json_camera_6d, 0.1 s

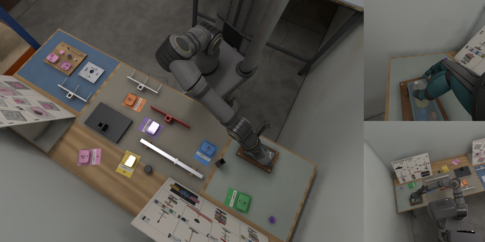R 330 132 768, 56 7 82, 28 92 -27, 22, tips 13 15 105, 12 64 105, 5 36 61. Base. Camera 1640, -2 -32 -95
{"arm": {"position": [0.330, 0.132, 0.768], "rotation": [0.780, -0.381, -0.497, 0.277, 0.921, -0.272], "gripper": 0.022, "thumb": [0.013, 0.015, 0.105], "index": [0.012, 0.064, 0.105], "middle": [0.005, 0.036, 0.061]}, "base": [0.000, 0.000, 0.000]}

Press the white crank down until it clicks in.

{"arm": {"position": [0.330, 0.132, 0.766], "rotation": [0.779, -0.389, -0.492, 0.286, 0.918, -0.274], "gripper": 0.020, "thumb": [0.013, 0.018, 0.105], "index": [0.012, 0.061, 0.105], "middle": [0.005, 0.036, 0.061]}, "base": [0.000, 0.000, 0.000]}
